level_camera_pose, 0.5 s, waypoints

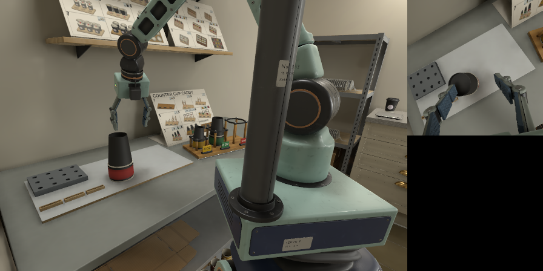R -253 223 755, -19 92 34, 86 -1 51, 90. Camera 445, 1 33 95, 100 -4 0
R437556439481592534586499551090

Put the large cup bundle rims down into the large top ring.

R430555431480592534586500551090
